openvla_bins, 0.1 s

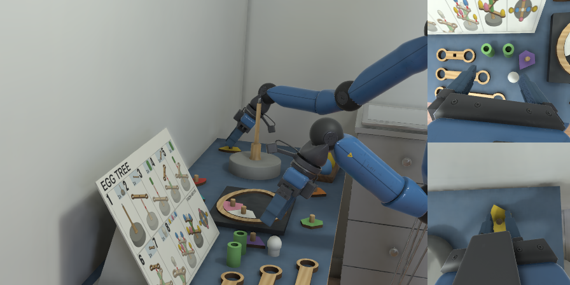R 59 -3 2316, -60 76 27, 9 -27 96, 28. L 137 168 1478, -51 84 20, 33 -3 94, 94. Base. Camera 686, 5 -96 -28

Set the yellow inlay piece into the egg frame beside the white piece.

128 129 128 128 128 128 77 128 128 128 128 128 128 255 128 128 128
